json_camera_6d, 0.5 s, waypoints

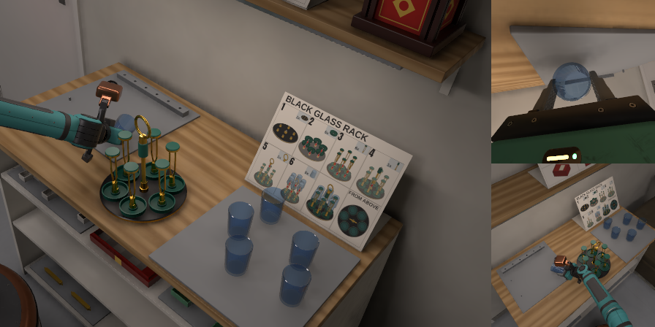R -408 -95 1658, 18 -3 98, -95 -27 16, 61. Base. Camera 1064, 11 -77 -63
{"arm": {"position": [-0.408, -0.095, 1.658], "rotation": [-0.265, 0.962, 0.074, -0.948, -0.273, 0.164], "gripper": 0.061}, "base": [0.000, 0.000, 0.000]}

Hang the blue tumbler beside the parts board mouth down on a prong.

{"arm": {"position": [-0.397, -0.163, 1.586], "rotation": [-0.257, 0.901, -0.349, -0.966, -0.232, 0.112], "gripper": 0.051}, "base": [0.000, 0.000, 0.000]}
